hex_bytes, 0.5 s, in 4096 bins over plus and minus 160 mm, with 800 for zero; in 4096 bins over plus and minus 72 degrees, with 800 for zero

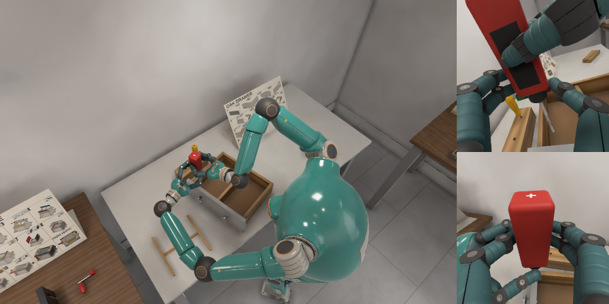R -159 1059 734, -82 23 53, 54 -1 84, 35, tips 0 -26 144, 12 26 146, -12 26 146. L -164 1107 732, 54 0 84, 76 42 -49, 44, tips 0 30 144, 12 -35 146, -12 -28 145. Base. Camera 1403, -1 80 60, 100 2 0

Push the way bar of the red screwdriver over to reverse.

800800800800800800D6C8008008008008008008008008007FF7F0803800800800A8980086C81F8007B68148007CC808800800800
